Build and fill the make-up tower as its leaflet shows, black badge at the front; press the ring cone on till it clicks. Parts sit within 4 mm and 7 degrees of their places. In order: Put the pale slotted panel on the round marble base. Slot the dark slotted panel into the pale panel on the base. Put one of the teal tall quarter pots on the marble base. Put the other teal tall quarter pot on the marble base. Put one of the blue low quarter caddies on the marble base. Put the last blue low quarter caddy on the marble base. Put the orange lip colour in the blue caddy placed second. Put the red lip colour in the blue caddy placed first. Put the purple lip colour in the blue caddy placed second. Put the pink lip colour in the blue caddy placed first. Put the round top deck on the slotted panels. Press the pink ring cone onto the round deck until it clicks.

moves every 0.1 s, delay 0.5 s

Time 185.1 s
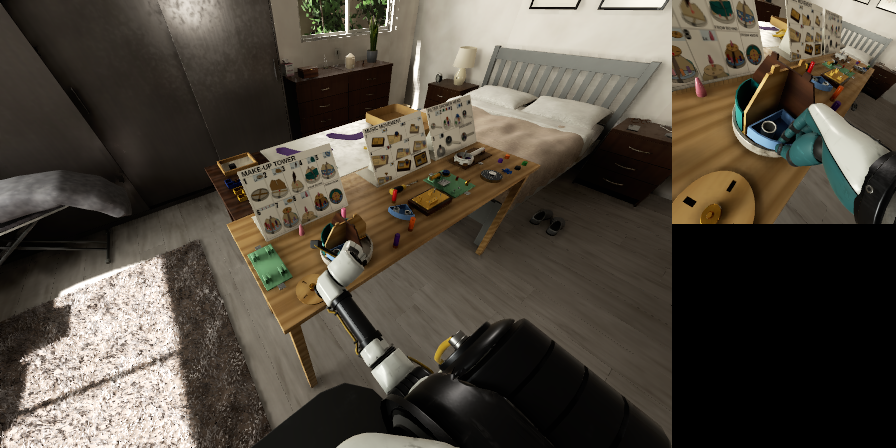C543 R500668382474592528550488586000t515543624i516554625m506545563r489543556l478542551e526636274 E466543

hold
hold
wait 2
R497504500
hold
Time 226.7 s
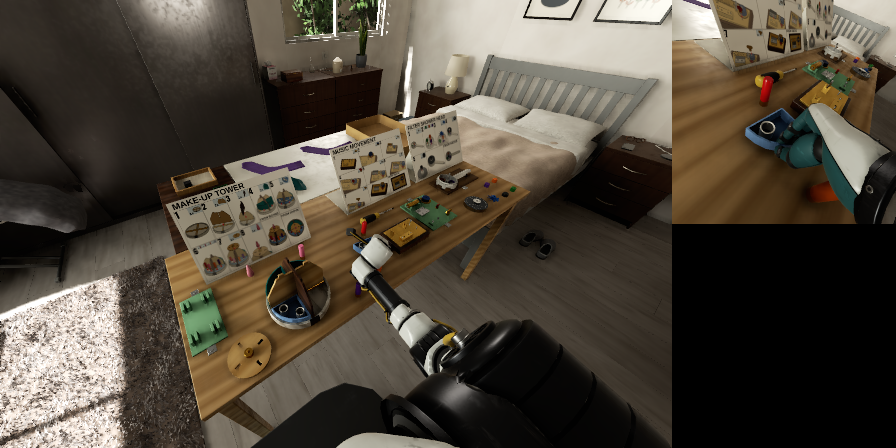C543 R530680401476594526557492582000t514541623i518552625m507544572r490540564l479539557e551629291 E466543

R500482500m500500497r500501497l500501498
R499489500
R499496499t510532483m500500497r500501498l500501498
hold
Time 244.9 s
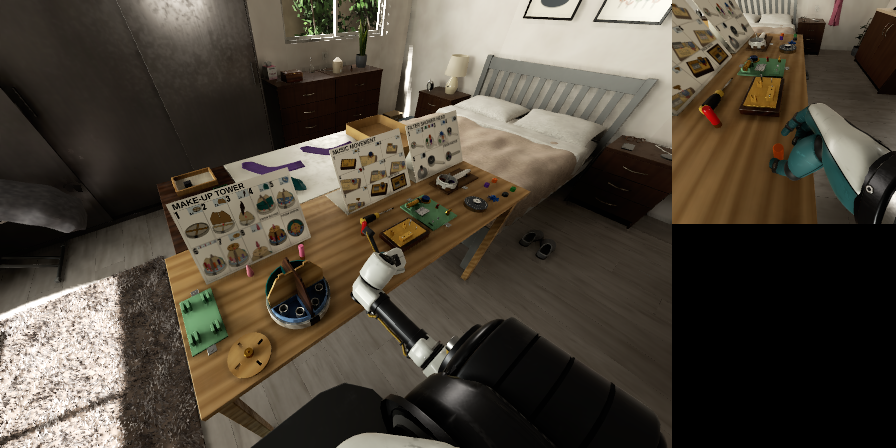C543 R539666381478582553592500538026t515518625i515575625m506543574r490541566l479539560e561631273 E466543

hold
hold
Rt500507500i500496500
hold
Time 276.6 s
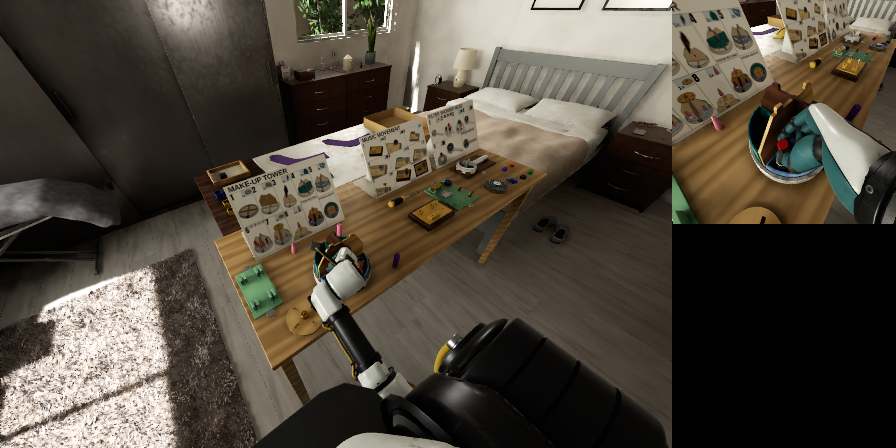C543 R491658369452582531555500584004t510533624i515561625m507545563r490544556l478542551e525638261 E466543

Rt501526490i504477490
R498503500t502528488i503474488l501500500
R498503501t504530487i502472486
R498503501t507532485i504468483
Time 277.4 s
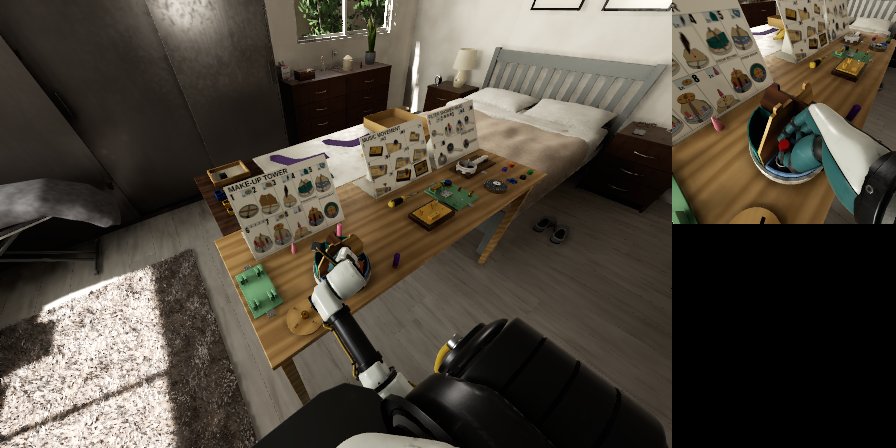C543 R491658370452582531555500584000t503537622i517559625m506545563r490543555l478542551e525638262 E466543

R496502499500500500500t506483510i496521512m500498512r500497511l501497509
Rt505482508i496517510m500498511
R497503500i497514508
Rt506488505
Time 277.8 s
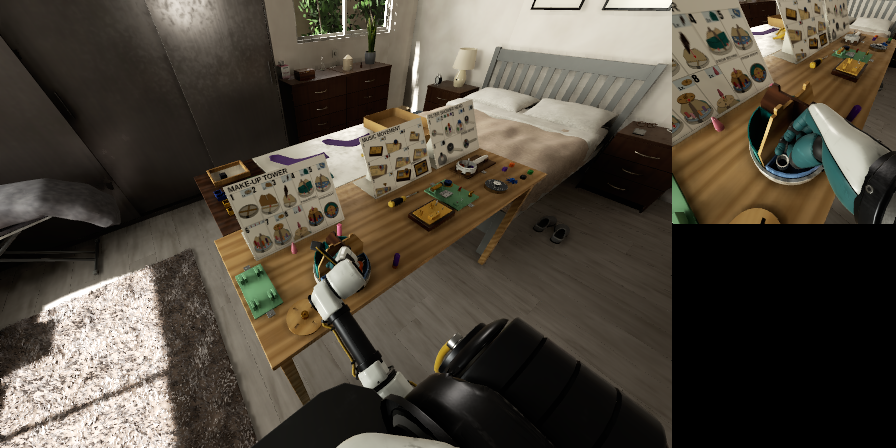C543 R491657370452582531555500584000t509556615i520536615m506546563r490543555l478542551e525638262 E466543

Ri498510504
R499502501t506490505i499510505
R499501501t506493504
R499500501501501500500t506493503i500507504m500500498r500500498l500501499
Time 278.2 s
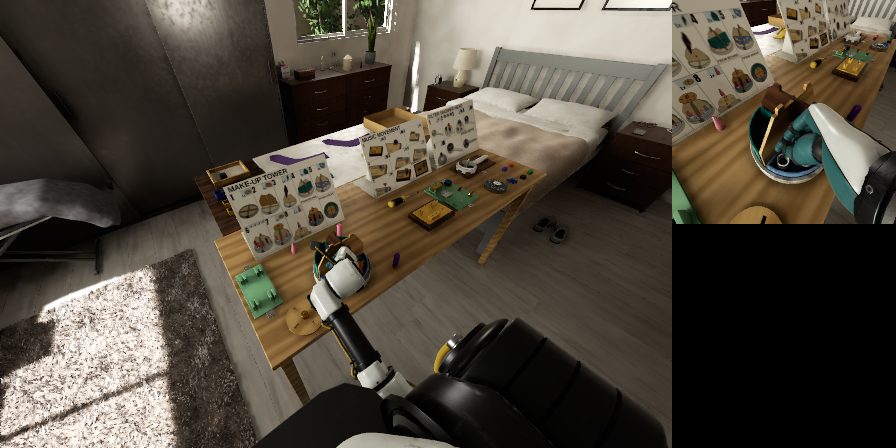C543 R491657369452582531555501584000t508551619i519541621m506543574r490540566l479539559e525638262 E466543

R499501501t506494502m500500497r500500497l500500498
Ri501504502m500500497l501500497
Rt505495503i501506502l501500498
Rt504496503i500505502
Rt504496502i501506502
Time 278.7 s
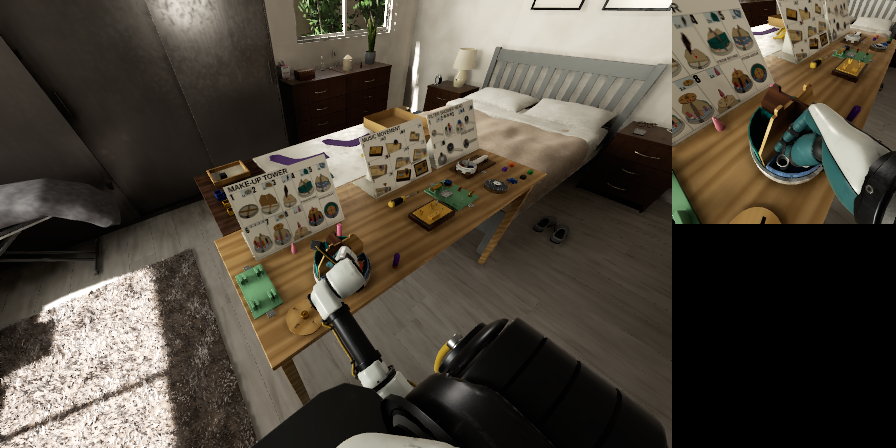C543 R491657370452582531555501584000t508550620i519543623m506544574r490540566l479539559e525638262 E466543

Rt504497501i501504502m500500499r500501499
Rt503493502i500507502
Rt503495502i500506502m500500501r500500501l500500501
Rt503496502i501506502
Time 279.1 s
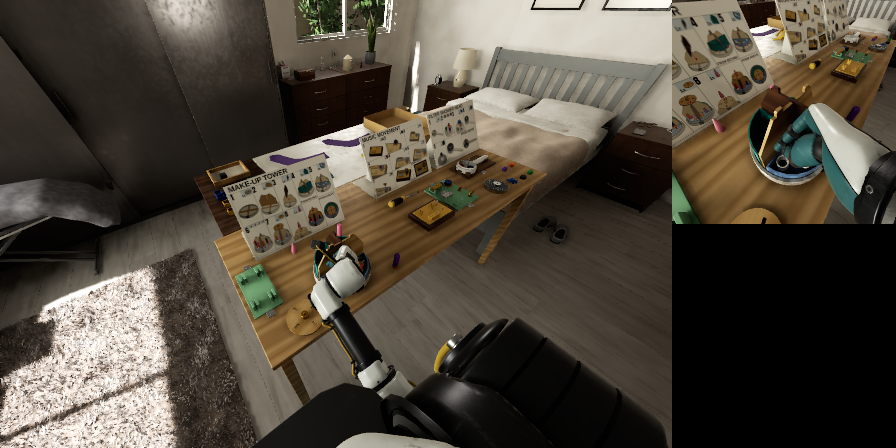C543 R491656370452582532555500583000t509549621i520543623m506544571r490540563l479539557e525638262 E466543

Ri501505502
Rt503497501
hold
hold
Ri501504501
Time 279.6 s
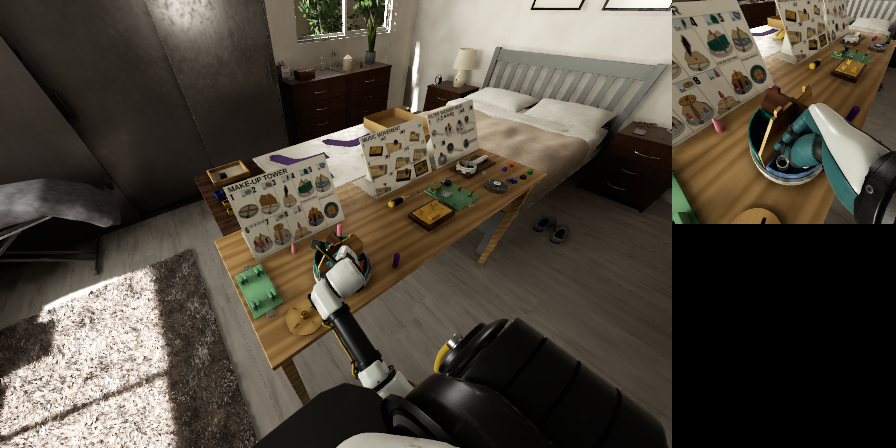C543 R491656370452582532555500583000t509548621i520544624m506544572r490541564l479539558e525638262 E466543

Rt502497501m500500499r500500499
R499505501501500500500t502498501i501503501l500500499
R500506501m500500498r500500498l500501498
R500507501502500500500m500500498r500501498
R500507501m500500498r500501498
R500507501
R499506501501501501500m500500499r500500499l501500499
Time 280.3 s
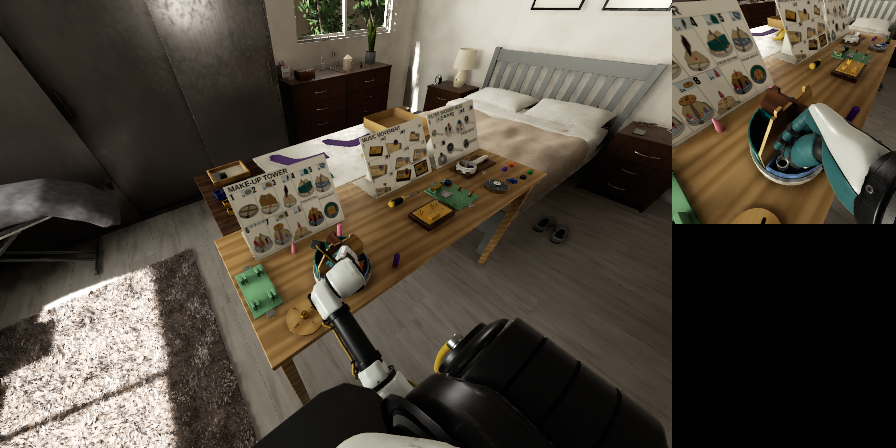C543 R491657370452582532555500584000t509548620i521546624m506544571r490541563l479539557e525638262 E466543

R499507501
R499507501
R499507501
R498507500
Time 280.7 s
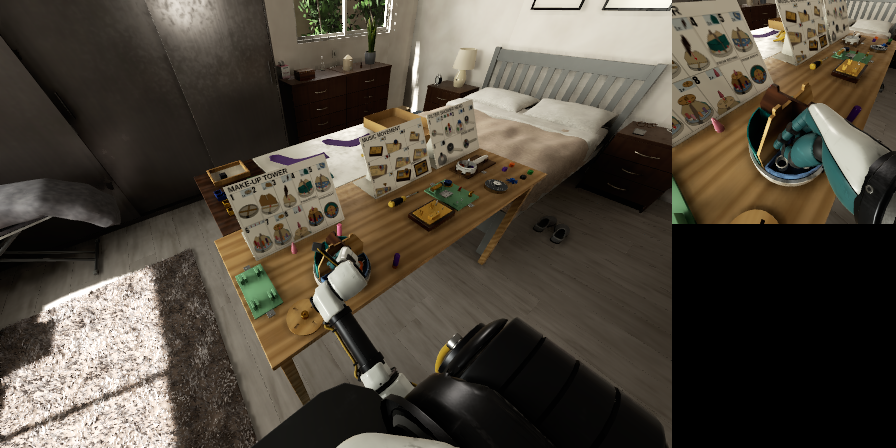C543 R492658370451581533555499584000t509548621i521546624m506544569r490541561l478540556e527638261 E466543

R498508500
R498508501
R498508501
R499508501
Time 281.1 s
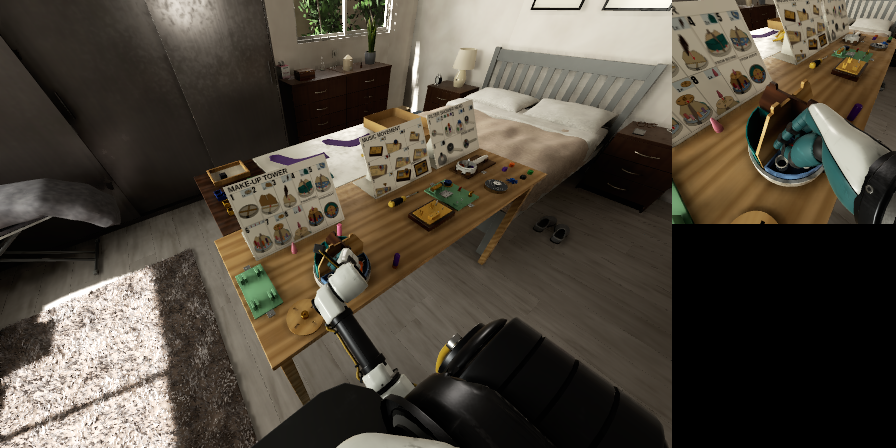C543 R492660370451580533555499583000t509548621i521546624m506544569r490541561l479540555e527638261 E466543

R499509500
R499509500
R498507501
R498506501
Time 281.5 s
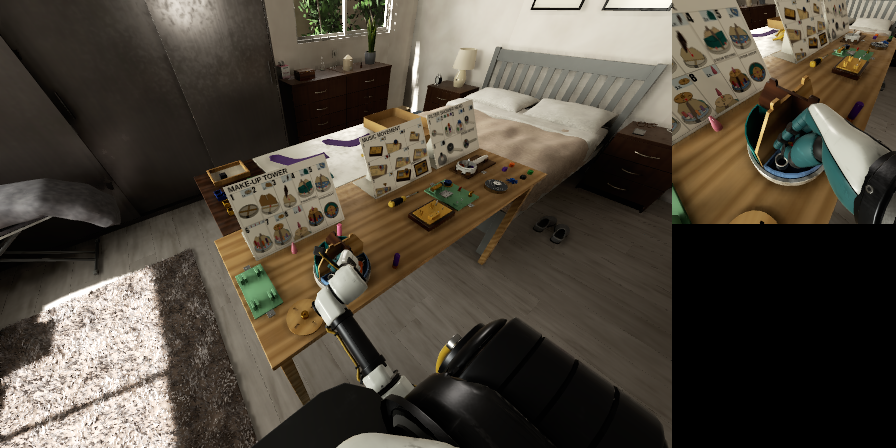C543 R492662370451580533555499583000t509548621i521546624m506544569r490541561l479540555e527638260 E466543

R498506501
R498506500
R499506500
R499506501
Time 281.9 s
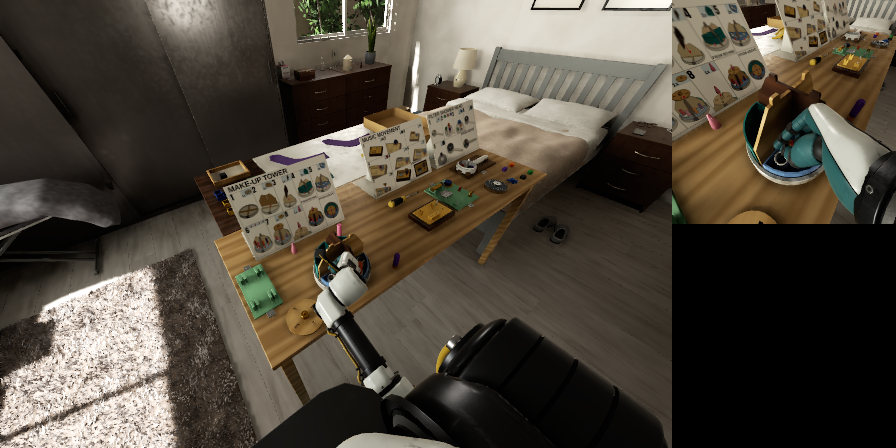C543 R492664370451580533555499583000t509548621i521546624m506544569r490541561l479540555e528638260 E466543

R498506501
R498505501
R498506501
R499506500
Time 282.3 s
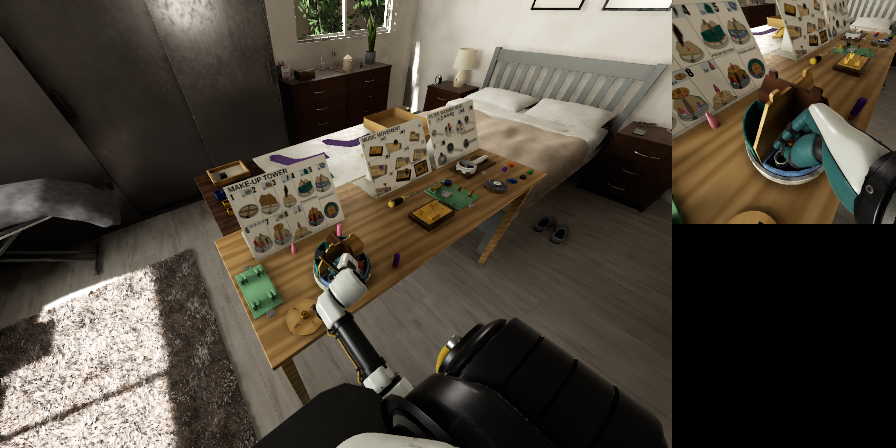C543 R492665370451580534555499583000t509548621i521546624m506544569r490541561l479540555e528638260 E466543

R499506500
R499506501
hold
R498504501
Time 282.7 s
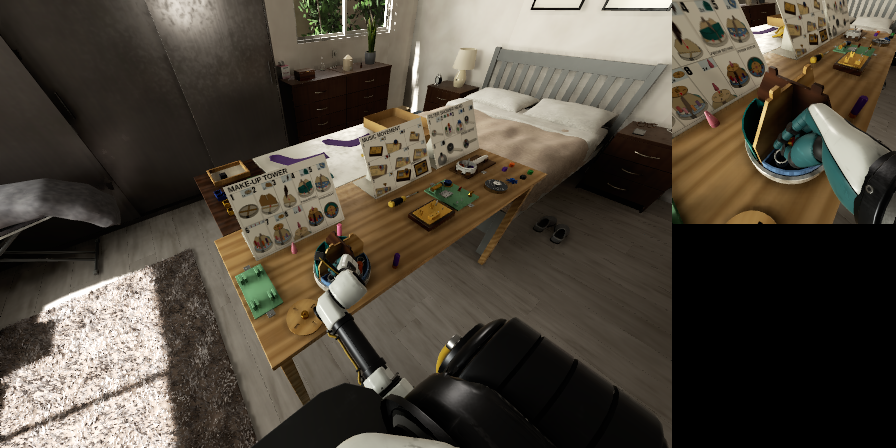C543 R492666370451580534555499583000t509548621i521546624m506544569r490541561l479540555e528638260 E466543

R497500500
hold
hold
hold
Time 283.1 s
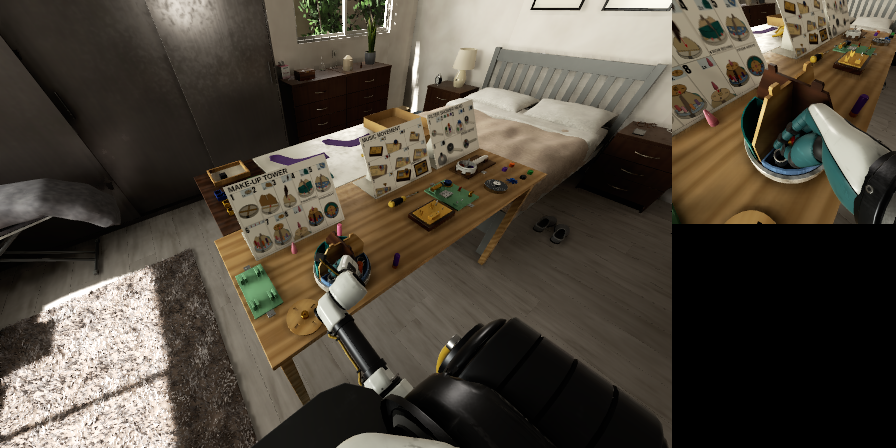C543 R492667370451580534555499583000t509548621i521546624m506544569r490541561l479540555e528638260 E466543

hold
hold
R499504501
hold
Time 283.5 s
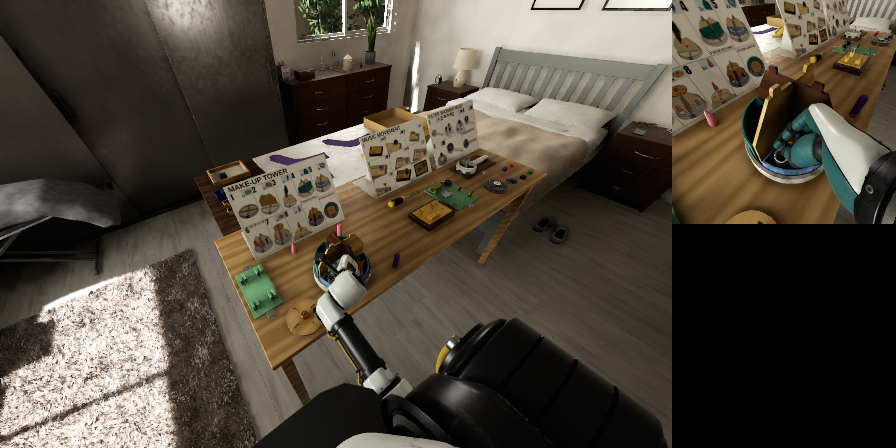C543 R492667370451580534555499583000t509548621i521546624m506544569r490541561l479540555e527638259 E466543

R499504501t502493502i500506502m500500501r500500501l500500501
Rt502483502i499515504m500500504r500499503l500499502
Rt501478502i498522503m500500505r500499505l500498503
Rt502482501i498519501l500499503
Ri498511499m500500502r500500503
Rt502496501i498504499r500500502
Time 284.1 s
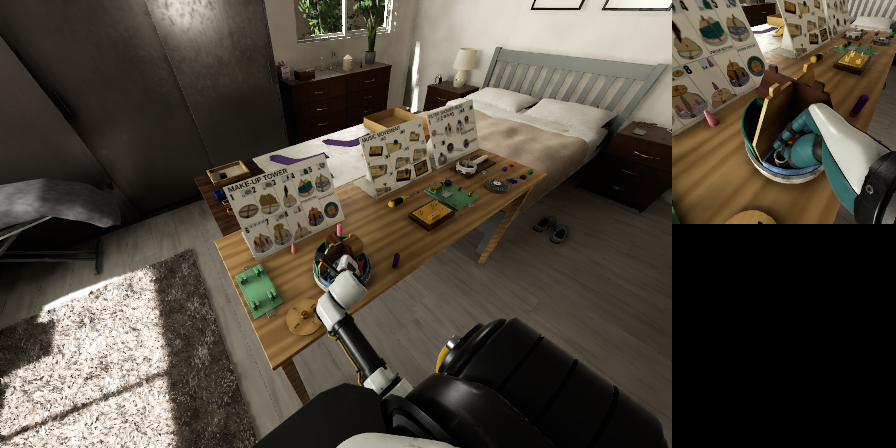C543 R492667370451580534555499583000t509547621i521546624m506544569r490541561l479540555e528638260 E466543

Rt502499501l500500501
Ri498500500
Ri498500500
hold
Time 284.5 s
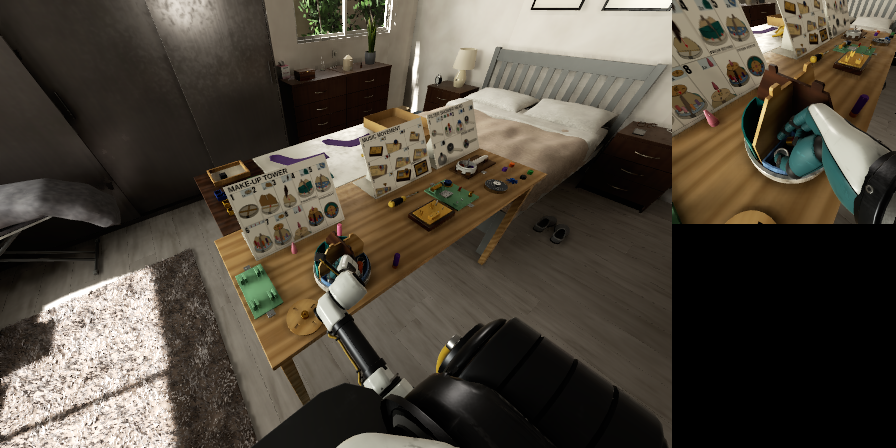C543 R492667370451580534555499583016t512525623i519569626m506544574r490540566l479539559e528638260 E466543

Rt501500500
hold
R499501501i499500499
R499495501r499501499
R499487500
R500483498
R501484496
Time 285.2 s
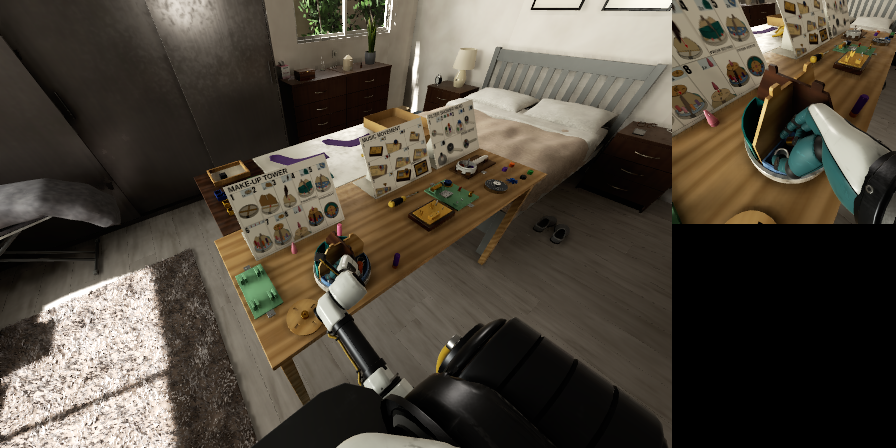C543 R492667370451580534555499583017t514524624i516569626m506544574r490540567l478539559e528638260 E466543

R505486490500501499500r501499500
R510486484
R514487478500501499500
R515487475500502499500
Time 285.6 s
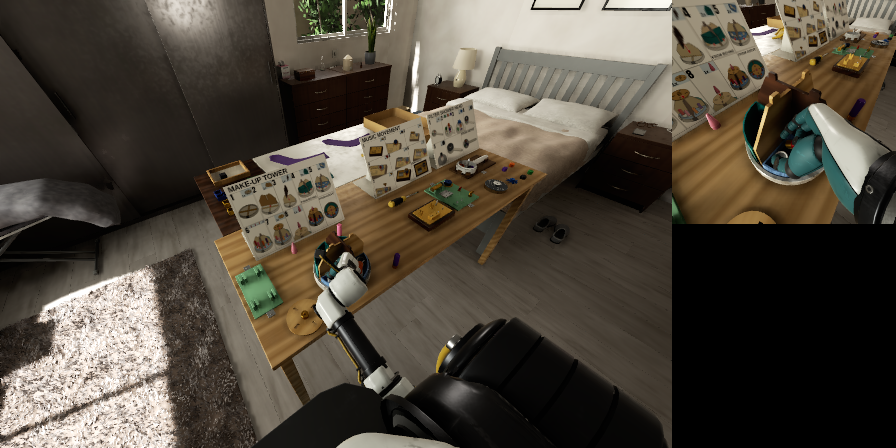C543 R492661369451580534555499583017t514524624i515569625m506544574r489541566l478539559e528638260 E466543

R514489474499502500500
R510491474499502500500
R507493477499501499500
R504496480
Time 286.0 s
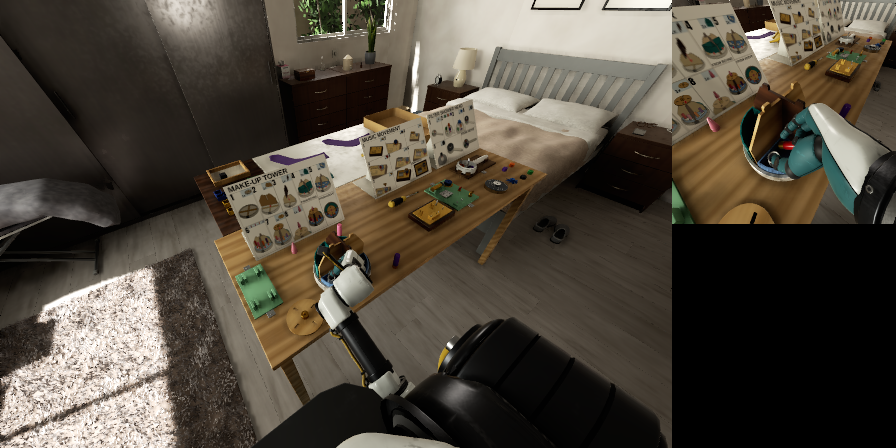C543 R497655363452581534556499583017t514524624i515569625m506544574r490540566l478539559e532638255 E466543

R499501486
hold
hold
hold
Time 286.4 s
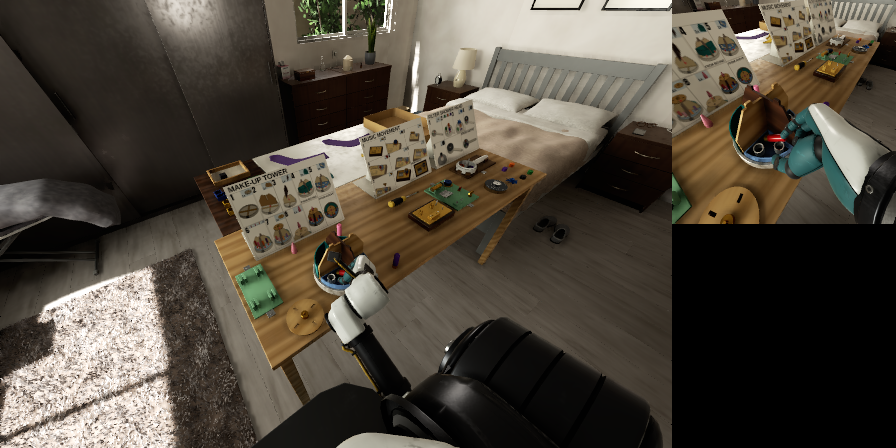C543 R504648353453582534558499582017t514524624i515569625m506544574r490540566l478539559e537636248 E466543

hold
R492506495
hold
hold
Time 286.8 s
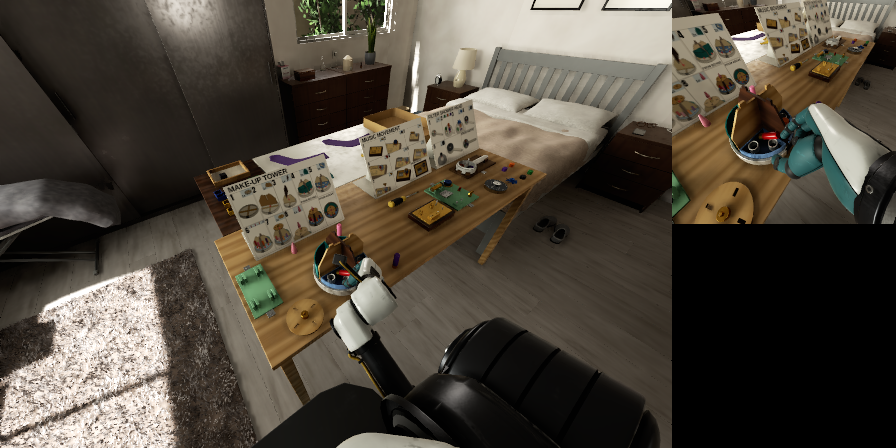C543 R505647351453581534558500581017t514524624i515569625m506544574r490540566l478539559e539635246 E466543

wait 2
R493509497503498494500
R493511500507496488500
R494513503512493484500
R495513506515492480500
R496515506516491478500
R496515506516490477500
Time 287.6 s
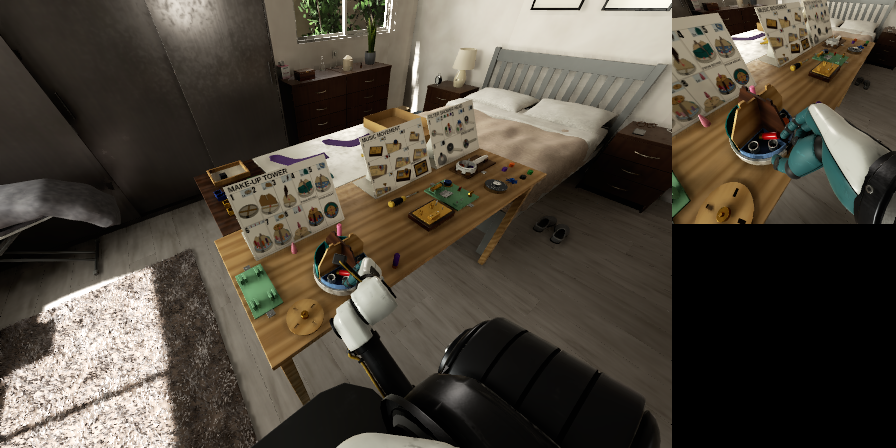C543 R506648351455582535557497582017t514524624i515569625m506544574r490540566l478539559e538635245 E466543

R497514507516490478500
R497514507516490479500
R497514506516491480500
R497513506515491481500
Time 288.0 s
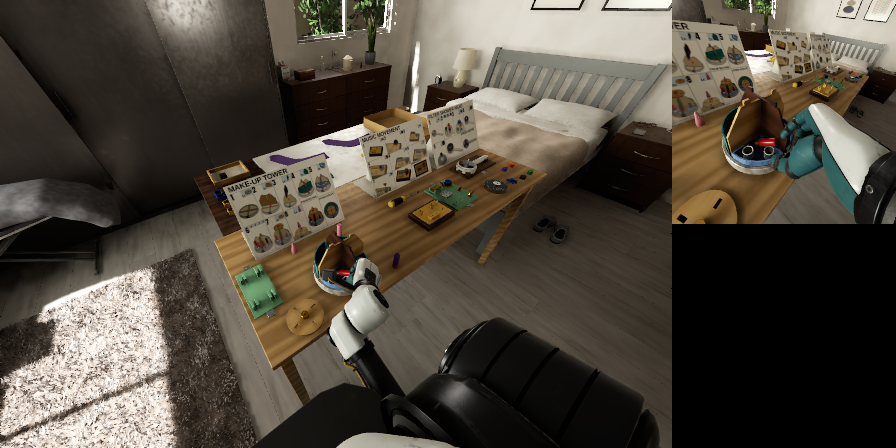C543 R505651354470584545546471584017t514524624i515569625m506544574r490540566l478539559e535635240 E466543

R497513506514491482500
R497513506513492483500
R497512506512492483500
R497511505511493484500
